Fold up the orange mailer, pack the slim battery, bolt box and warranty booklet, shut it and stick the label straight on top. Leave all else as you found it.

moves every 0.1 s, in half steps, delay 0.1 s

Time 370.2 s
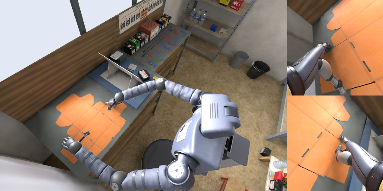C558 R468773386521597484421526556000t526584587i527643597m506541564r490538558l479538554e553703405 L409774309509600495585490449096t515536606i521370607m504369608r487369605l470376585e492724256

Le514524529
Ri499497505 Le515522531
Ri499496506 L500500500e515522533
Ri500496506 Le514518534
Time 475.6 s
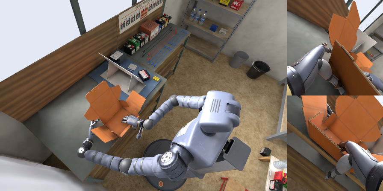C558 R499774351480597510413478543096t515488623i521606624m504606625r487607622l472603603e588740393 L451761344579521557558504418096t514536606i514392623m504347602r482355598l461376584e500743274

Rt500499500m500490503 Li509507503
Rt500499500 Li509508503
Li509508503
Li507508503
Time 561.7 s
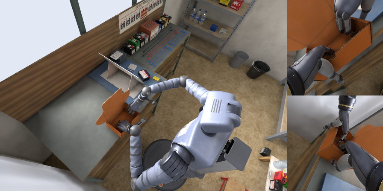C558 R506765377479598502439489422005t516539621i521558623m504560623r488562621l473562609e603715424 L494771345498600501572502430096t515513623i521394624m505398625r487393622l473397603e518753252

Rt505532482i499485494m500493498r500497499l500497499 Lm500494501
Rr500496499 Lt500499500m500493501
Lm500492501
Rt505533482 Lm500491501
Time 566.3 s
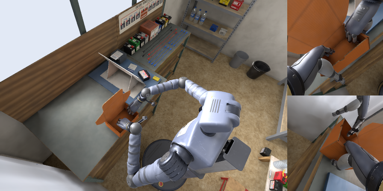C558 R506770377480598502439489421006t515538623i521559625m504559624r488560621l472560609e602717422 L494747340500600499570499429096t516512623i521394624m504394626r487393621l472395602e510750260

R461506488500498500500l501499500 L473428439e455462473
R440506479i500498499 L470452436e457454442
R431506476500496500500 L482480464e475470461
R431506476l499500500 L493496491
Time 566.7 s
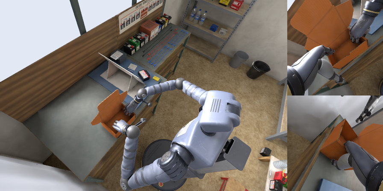C558 R495770374480598502441490420006t515538623i521559625m504559624r488559621l473559609e592717417 L490739330500600499570499429096t515512623i521394624m504394626r487393621l472395602e502742253

R434506479498496501500
R448508484
R472508489l500499500
hold
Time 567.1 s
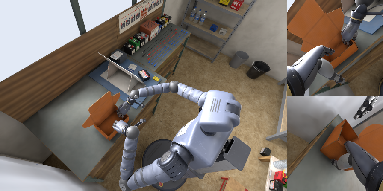C558 R485770370480598501442489419006t515538623i521559625m504559624r488559621l472559609e582717410 L490739330500600499570499429096t516512623i521394624m504394626r487393621l472395602e502742253

L498502501
Rt502508497m500499500
hold
hold
L496502499
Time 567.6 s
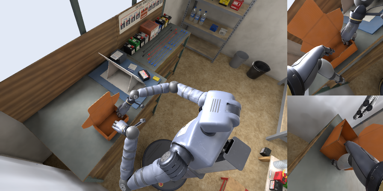C558 R485770370480598501442489419006t515538623i521559625m504559625r488559621l472559609e582717410 L490739330500600499570499429096t516512623i521394624m504394626r487393621l472395602e502742253

hold
L496502501
hold
hold
Rt502509497l499499500
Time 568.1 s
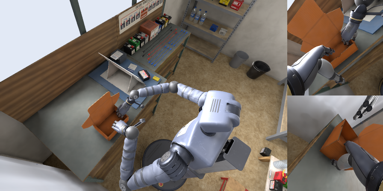C558 R485770370480598501442489419006t516538623i521559625m504559625r488559621l472558610e582717410 L490739330500600499570499429096t516512623i521394624m504394626r487393621l472395602e502742252

hold
hold
Rl500499500
hold
hold
Rl501498500
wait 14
R498500501500500500500
hold
hold
hold
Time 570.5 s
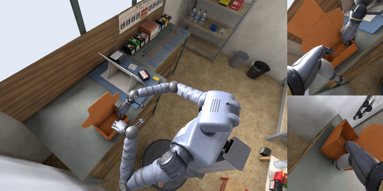C558 R485770371480598502442490419006t516538623i522559625m504559625r488559621l472558610e582717410 L489739330500600499570499429096t516512623i521394624m504394626r487393621l472395602e502742252

R500502500
R500500500500500500500
hold
hold
hold
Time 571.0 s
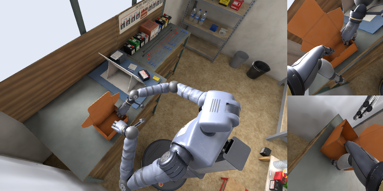C558 R485770371480598502442490419006t516538623i522559625m504559625r488559621l472558610e582717410 L489739330500600499570499429096t516512623i521394624m504394626r487393621l472395602e502742252

Rt501507497m500499500
Rt500503499i500499500m500499500l500499500
Rt500499500i500501500m500501500r500501500l500501500
Rt500498500i500502500m500502500r500502500l500502500
Rt500497500i500504500m500504500r500504500l500503500
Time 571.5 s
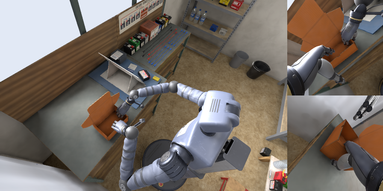C558 R485770370480598502442490419009t516537623i522560625m504560625r488560621l472559610e582717410 L489739330500600499570499429096t516512623i521394624m504394626r487393621l472395602e502742252

Rt500496500i500505500m500505500r500505500l500505500
Rt500487501i500511500m500512500r500511500l500512500
Rt500487501i500510500r500511501
Rt500489501m500508500l501509500
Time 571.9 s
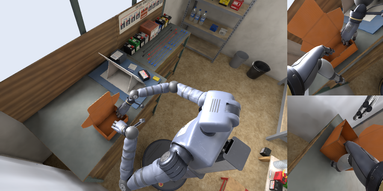C558 R485770370480598502442490419032t516524624i522572625m504572625r488572621l472571610e582717410 L489739330500600499570499429096t516512623i521394624m504394626r487393621l472395602e502742252

Rl500507499
Rt499497500
Ri499501500r500501500
Rl500501500
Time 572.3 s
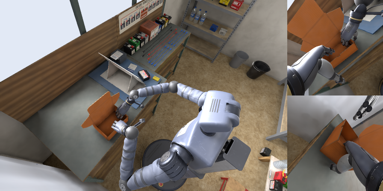C558 R485770371480598502442490419038t515520624i521574625m504573625r488574622l472576609e582717410 L489739330500600499570499429096t516512623i521394624m504394626r487393621l472395602e502742252

hold
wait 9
R499484496499500502500t500491500i500509500m500509500r500509500l500509500
R500462492497500503500t500483500i500516500m500517500r500515500l501514500
R500436494m500515500r500515500
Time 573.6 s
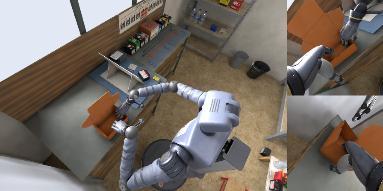C558 R485766370479598501442488419053t515513624i521581625m504581625r488582622l472585609e582716411 L489739330501600499570499429096t516512623i521394624m504394626r487393621l472395602e502742252

R503420495
R505414495499504496500l500502499
R507422496497512490500l499502499e492452517
R508440498498518484500e491454513
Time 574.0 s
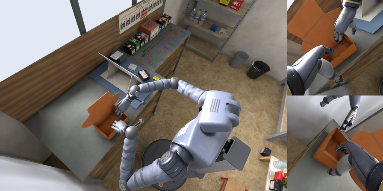C558 R486747369483599501437490423071t515503624i521589625m504590625r488591622l473591608e582707415 L489739330500600499570499429096t516512623i521394624m504394626r487393621l472395602e502742252

R510460497496522478500l500499501e489462505
R510470497495524476500
R508472500497524480500l500499501
R506482498499516488500l500501500
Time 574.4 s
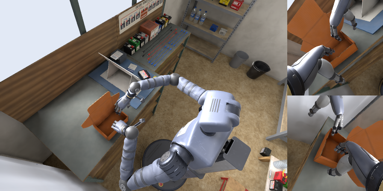C558 R488741368498600500425498434071t515503624i521589625m504590625r488591622l473591609e579700416 L489739330500600499570499429096t516512623i521394624m504394626r487393621l472395602e502742252

hold
hold
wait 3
R502498499
hold
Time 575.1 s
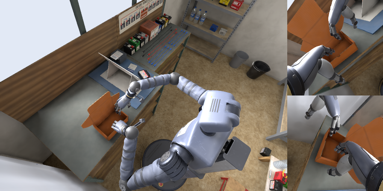C558 R489740368500600500423499436071t515503624i521589625m504590625r488591622l473592608e579699416 L489739330500600499570499429096t516512623i521394624m504394626r487393621l472395602e502742252

hold
hold
hold
hold
hold
hold
hold
hold
hold
R502500499
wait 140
R530486517
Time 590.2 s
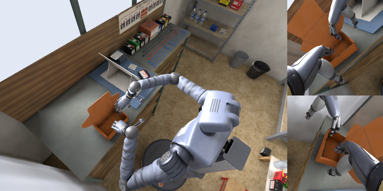C558 R489740368500600500423499436071t515503624i521589625m504590625r488591622l473592608e579699416 L489739330500600499570499429096t516512623i521394624m504394626r487393621l472395602e502742252

R562472535
R576466541
R575468539
R571468538e567480539
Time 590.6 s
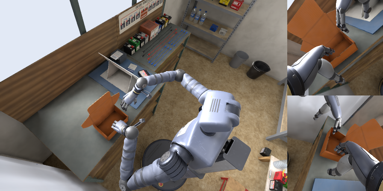C558 R506733377499600500423499436071t515503624i521590625m504590625r488591622l473592608e593697425 L490739331500600499570499429096t516512623i521394624m504394626r487393621l472395602e502742252

R569468539
R571468538
R573468538
R573468540
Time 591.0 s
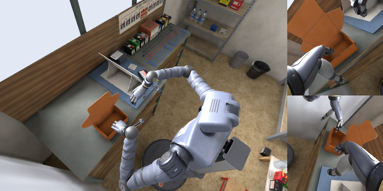C558 R519727384499600500423499436071t515503624i521590625m504590625r488591622l473592608e609694432 L489739330501600499570499429096t516512623i521394624m504394626r487393621l472395602e502742252

R566470536
R539484522
R512494507
hold
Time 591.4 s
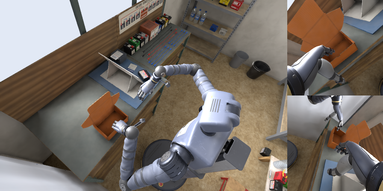C558 R529723390499600499423499436071t515503624i521590625m504590625r488591622l473592608e618692435 L490739330500600499570499429096t516512623i521394624m504394626r487393621l472395602e502742252

hold
hold
hold
hold
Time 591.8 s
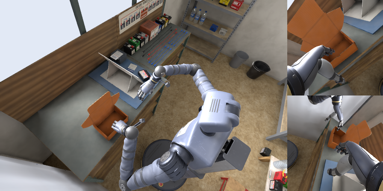C558 R529723390500600500423499436071t515503624i521590625m504590625r488591622l473592608e618692435 L490739330500600499570499429096t516512623i521394624m504394626r487393621l472395602e502742252

hold
B502500502
B512500510
B528501522
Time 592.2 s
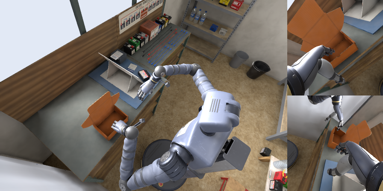C558 R527722389499600500424499435071t515503624i521590625m504590625r488591622l473592608e615692436 L489739330500600499571499430096t516512623i521394624m504394626r487393621l472395602e501742253

R493504504 B541501532
R485508506 L489508505 B546501536
L492504502 B544501534
B534501527
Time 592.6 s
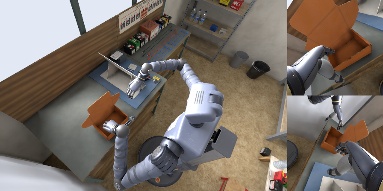C558 R502723394500600499431499428071t515503624i521590625m504590625r488591622l473592608e587692448 L470740331501600498578498437096t516512623i521394624m504394626r487393621l472395602e492742254

B517500514
R513494494
R513494496 L512494497
hold
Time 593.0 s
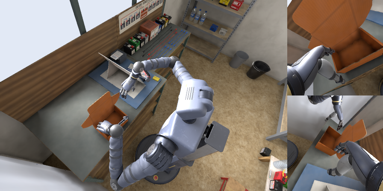C558 R499722393499600500433499426071t515503624i521590625m504590625r488591622l473592608e580692451 L468739329500600499579499439096t516512623i521394624m504394626r487393621l472395602e490742254

hold
hold
L498502501
hold
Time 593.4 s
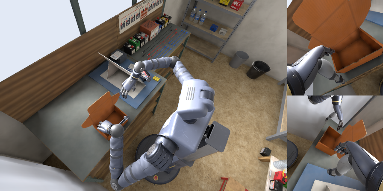C558 R497723394500600499433499426071t515503624i521590625m504590625r488591622l473592608e580692451 L467739330501600499579499439096t516512623i521394624m504394626r487393621l472395602e490742254

hold
hold
hold
hold
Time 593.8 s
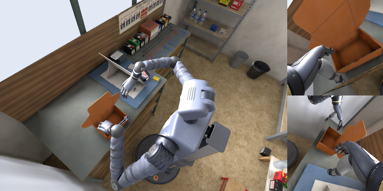C558 R498723394500600499433499426071t515503624i521590625m504590625r488591622l473592608e580692451 L467739330501600499579499439096t516512623i521394624m504394626r487393621l472395602e490742254

hold
hold
hold
hold
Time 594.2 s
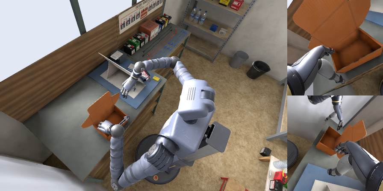C558 R498723394500600499433499426071t515503624i521590625m504590625r488591622l473592608e580692451 L467739330501600499579499439096t516512623i521394624m504394626r487393621l472395602e490742254

hold
hold
hold
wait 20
R536480519500502500500t500493500i500507500m500507500r500507500l499506497
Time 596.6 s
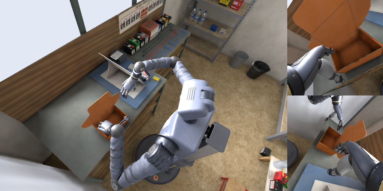C558 R498723394500600499433499426071t515503624i521590625m504590625r488591622l473592608e580692451 L467739330501600499579499439096t516512623i521394624m504394626r487393621l472395602e490742254

R571462538498506501500t500485499i500516499m500516500r500515500l499512494
R585454545499508502500m500515500
R587454544499506502500t500491499r500509499l500508496
R583454543498506501500
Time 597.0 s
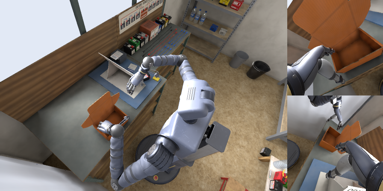C558 R515714403498600499429498430096t515489623i521605624m504605625r487605622l472604602e599689454 L467739330501600499579499439096t516512623i521394624m504394626r487393621l472395602e490742254

R579456544498506499500l500501500
R578460549500506500500r500501500
R576468558500506500500
R562490572498508501500
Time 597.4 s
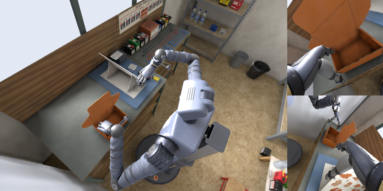C558 R532705414497600498426497433096t515488623i521606624m504606625r487607621l472604603e621685453 L467739330501600499579499439096t516512623i521394624m504394626r487393621l472395602e490742254

R542512584498508501500
R517534589498508501500
R498550588498508501500
R487558587500506500500
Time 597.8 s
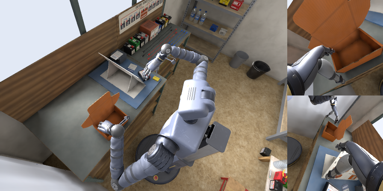C558 R537713435496600496421494439096t515488623i521606624m504606625r487607621l472603603e632685449 L467739330501600499579499439096t516512623i521394624m504394626r487393621l472395602e490742254

R484558585500506500500e495504504
R486558583501508502500e490504503
R486556583501508502500e483514505
R486560583501506502500
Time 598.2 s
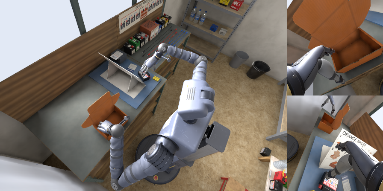C558 R534724451495600496419493442096t515488623i521606624m504606625r487607621l472603603e630687450 L467739330501600499579499439096t516512623i521394624m504394626r487393621l472395602e490742254

R484560583501506502500
R484558583500506500500
R487558579500506500500
R489562565501506502500
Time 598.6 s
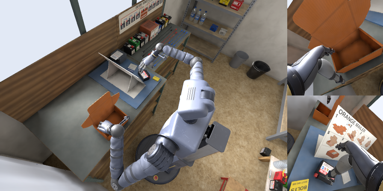C558 R530737469494600495416492446096t515488623i521606624m504606625r487607621l472603603e622692452 L467739330501600499579499439096t516512623i521394624m504394626r487393621l472395602e490742254

R491566550501506502500
R495566528
R498562509501502502500
R500538500
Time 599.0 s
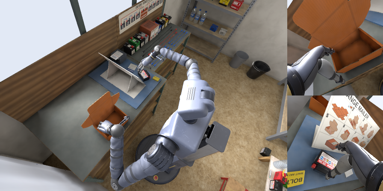C558 R529752477493600495415491448096t515488623i521606624m504606625r487607621l472603603e617698452 L467739330501600499579499439096t516512623i521394624m504394626r487393621l472395602e490742254

hold
hold
hold
R500500500
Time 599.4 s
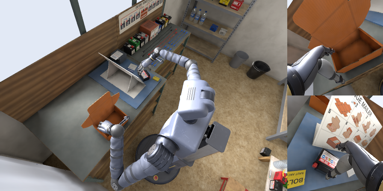C558 R529753477492600495415491449096t515488623i521606624m504606625r487607621l472603603e617698452 L467739330501600499579499439096t516512623i521394624m504394626r487393621l472395602e490742254

hold
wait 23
R501520502500502500500
R501540504
R501546504499502498500
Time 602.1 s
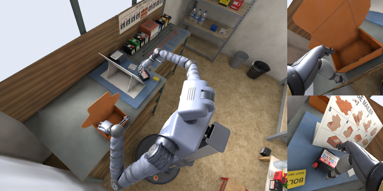C558 R529758477492600495414491449096t515488623i521606624m504606625r487607621l472603603e616700451 L467739330501600499579499439096t516512623i521394624m504394626r487393621l472395602e490742254

R501544504e491508498
R501536502502502499500
R501526502
R500514500
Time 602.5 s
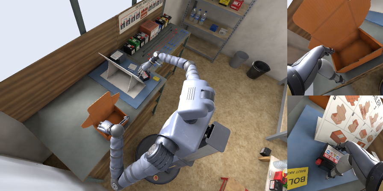C558 R530766478493600496413492450096t515488623i521606624m504606625r487607621l472603603e615702451 L467739330501600499579499439096t516512623i521394624m504394626r487393621l472395602e490742254

R500504500
hold
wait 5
Rt500509501i500491501m500495500r500495500l500496502
hold
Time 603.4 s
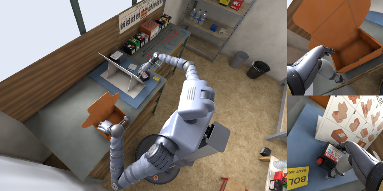C558 R529766478493600496414492450095t515492624i521600625m504604625r487604622l472600604e615702451 L467739330501600499579499439096t516512623i521394624m504394626r487393621l472395602e490742254

Rt500508501i500492501m500495500r500495500l500496502
Rt500506500i500494500m500495500r500495500l500495502
Rt500501500i500499500m500495500r500495500l499499501
Rm500495500r500495500
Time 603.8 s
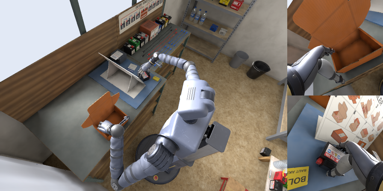C558 R529766478493600496414492450086t515496624i521595625m504598625r488599621l473595607e615702451 L467739330501600499579499439096t516512623i521394624m504394626r487393621l472395602e490742254

Rm500495500r500495500
Rm500495500r500495500
Rm500495500r500495500
Rt500509501i500496501m500499500r500495500l500499500
Rt500528501i500486501m500495500r500497500l500498501
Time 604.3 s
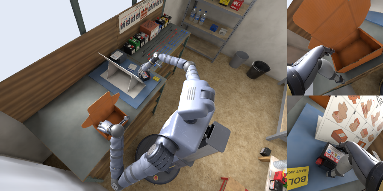C558 R529766478493600496414492450085t515494624i521596625m504593625r488593621l472595607e615702451 L467739330501600499579499439096t516512623i521394624m504394626r487393621l472395602e490742254

Rt502545497i500478500m500490499r500495500l500497501
Rt502551494i500476500m500487499r500493500l500496501
Rt502551493i500476499m500486499l500498501
Ri500475499l500494502
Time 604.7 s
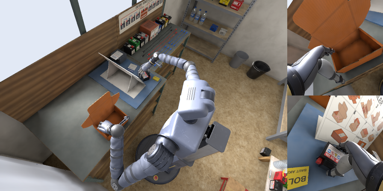C558 R530766478493600496414492450080t516498624i521593625m504593625r487593621l472594607e615702451 L467739330501600499579499439096t516512623i521394624m504394626r487393621l472395602e490742254

Rt501550493
Rr501492501l500499501
Rt500550493l501495502
hold
